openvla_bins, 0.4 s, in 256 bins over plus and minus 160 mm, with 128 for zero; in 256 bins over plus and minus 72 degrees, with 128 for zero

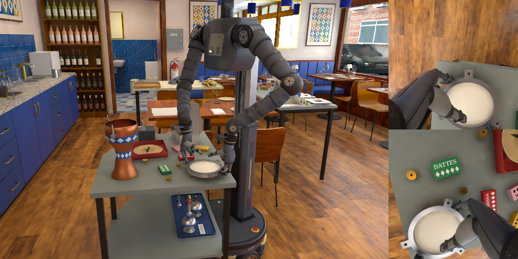R 2 149 1536, 61 76 -22, -54 60 59, 90, tips 15 -5 125, 23 100 125, 6 100 125, -10 40 66, -21 39 60. L 107 171 1465, -61 50 61, -53 -83 15, 89, tips 15 6 125, 23 -97 127, 6 -99 126, -10 -40 66, -22 -39 60. Base. Camera 666, 0 -95 -30

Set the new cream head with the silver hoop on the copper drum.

134 130 124 128 128 128 238 128 128 128 128 128 129 128 128 128 128 128 128 128 128 128 123 126 131 128 128 128 240 128 128 128 128 124 127 128 128 128 128 128 128 128 128 128 128 128 128
